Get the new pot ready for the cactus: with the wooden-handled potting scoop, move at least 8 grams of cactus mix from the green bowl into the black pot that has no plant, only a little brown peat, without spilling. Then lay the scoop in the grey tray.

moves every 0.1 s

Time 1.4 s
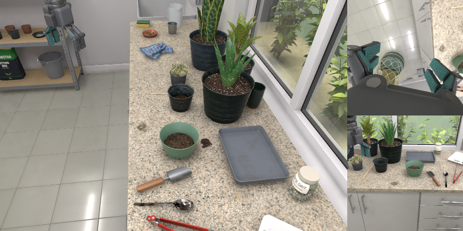C540 R401606477500600501591500458112e375498370

hold
R503501497
R507504492500502500494
R515508483501504499500
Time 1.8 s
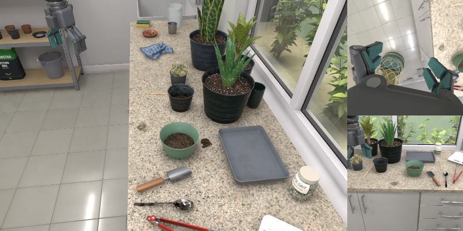C540 R404607474500600501590500456106e375497370

R523513474501505499495
R529517468501506499500
R533519466502507498496
R534519465502508498500
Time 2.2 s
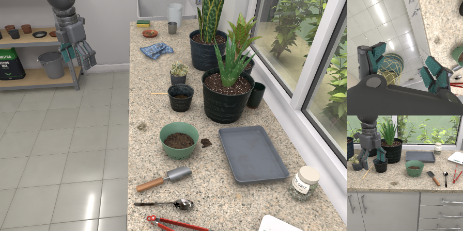C540 R417615461502600503585500448095e379495363

R532518464501508498495
R532519464501508498500
R533519465501507498496
R533518465501507498500
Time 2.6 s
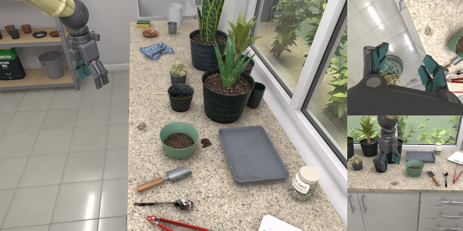C540 R431623445505600505579499438085e383493357

R533518465501508498495
R533519464501508498500
R533519464501508497495
R533519465501507497500
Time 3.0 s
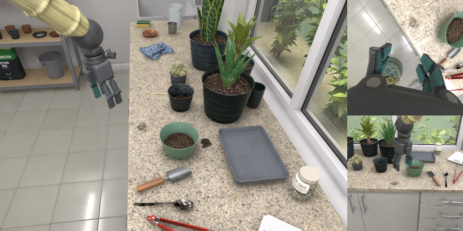C540 R446632429509599507571499429074e389493353

R532519465501507498496
R532519465501508498500
R533519465501508498494
R533519465501508498500
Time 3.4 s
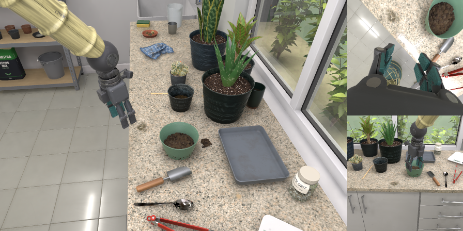C540 R461640414511599508562499421063e397494350

R533519465501508498496
R533519465501507498500
R533518465501507497495
R533518465501508497500
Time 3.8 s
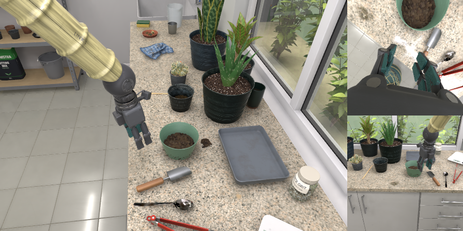C540 R475649398515599508553499415053e407497347

R533519465501508498496
R529523466501507498500
R522527468501506498500
R510531473501505498500
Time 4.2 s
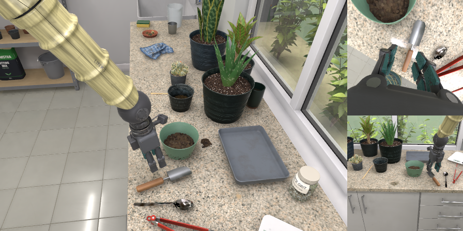C540 R487660383518598509544500410049e419501344

R497534480
R492529488500501499500
R492519494
R495509498
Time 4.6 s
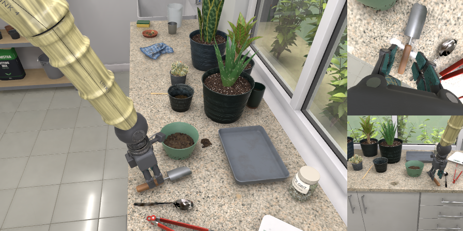C540 R484671379519598509542500409049e426506347

R497502499
hold
hold
hold
R499502500
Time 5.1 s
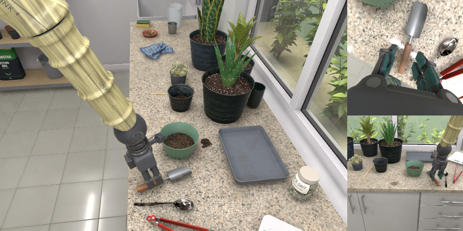C540 R484671378519598509542500409049e426507348

R500504500
R500505499
R500505499
R500505499
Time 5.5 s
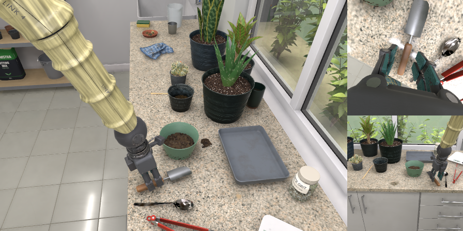C540 R484674378519598509542500409049e428508348

R500505499
R500505499
R500505499
R500505500
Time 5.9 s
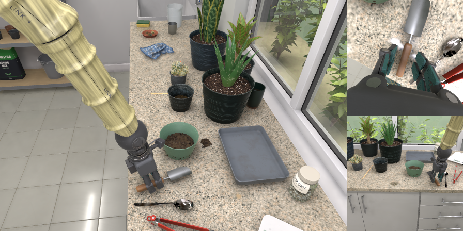C540 R484676378519598509542500409049e430509349

R499505500
R499505500
R500505500
R500505500
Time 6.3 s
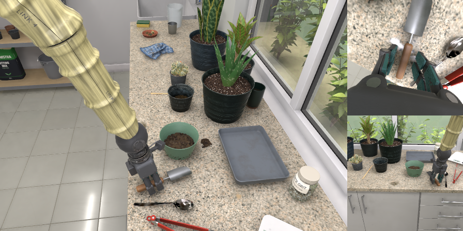C540 R484678378519598509542500409049e432511350

R499505501
R499506501
R499500500
hold
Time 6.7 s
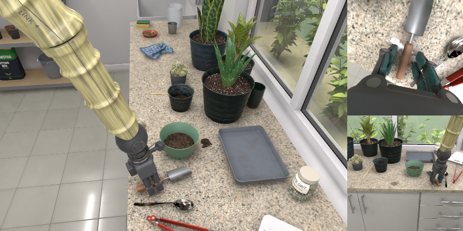C540 R484679378519598509542500409049e432512351

R500500500
hold
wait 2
R500498500
R500497500500500500490
